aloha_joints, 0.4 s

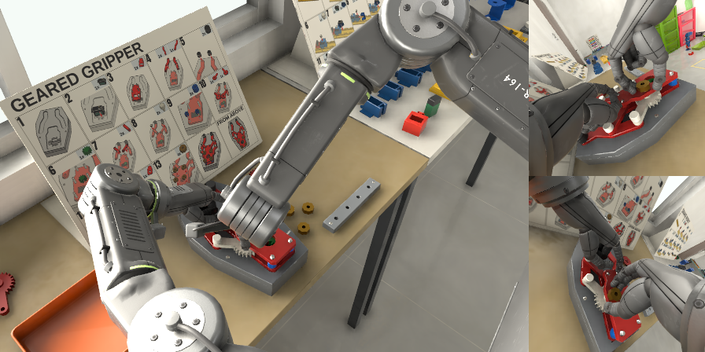R joints 118 3 -131 102 89 -78 144, 493 -49 77, 0 0 -100, 61 -79 0, 26, tips 13 20 104, 20 58 105, 5 59 105, -8 34 55, -18 34 49. L joints 79 3 -90 32 138 -80 -74, 557 -42 53, -32 -17 -93, 14 97 -22, 0, tips 27 -65 79, 24 -92 102, 4 -33 53, -8 -32 49, -19 -32 46. Torso joints 604. Base. Camera 200 315 701, 40 -57 -72, -81 -59 1
[1.382, 0.046, -1.579, 0.558, 2.409, -1.403, -1.290, 0.00, 0.027, -0.065, 0.079, 0.024, -0.092, 0.102, 0.004, -0.033, 0.053, -0.008, -0.032, 0.049, -0.019, -0.032, 0.046, 2.060, 0.046, -2.280, 1.777, 1.551, -1.356, 2.512, 0.33, 0.013, 0.020, 0.104, 0.020, 0.058, 0.105, 0.005, 0.059, 0.105, -0.008, 0.034, 0.055, -0.018, 0.034, 0.049, 0.604, 0.000, 0.000, 0.000]

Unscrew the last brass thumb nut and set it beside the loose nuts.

[1.381, 0.045, -1.586, 0.559, 2.402, -1.399, -1.287, 0.00, 0.027, -0.065, 0.079, 0.023, -0.086, 0.104, 0.004, -0.033, 0.053, -0.008, -0.032, 0.050, -0.018, -0.032, 0.046, 2.067, 0.052, -2.284, 1.792, 1.531, -1.339, 2.487, 0.22, 0.013, 0.024, 0.104, 0.020, 0.055, 0.105, 0.005, 0.054, 0.105, -0.008, 0.034, 0.055, -0.017, 0.033, 0.050, 0.604, 0.000, 0.000, 0.000]
